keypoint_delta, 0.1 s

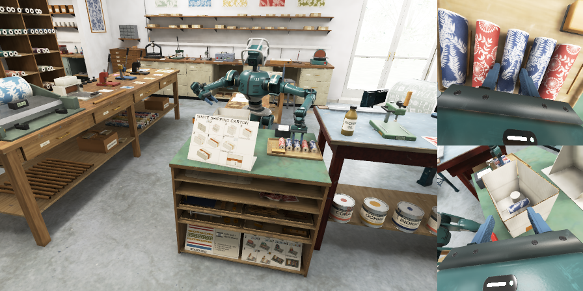R -31 547 1905, 75 50 -44, -51 1 -86, 70. L 570 744 1591, -4 98 -22, -98 1 21, 43. Base. Camera 786, 1 44 90, 100 -1 0

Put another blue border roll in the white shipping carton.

R500500500 L500507500500499500500499500 B500500500
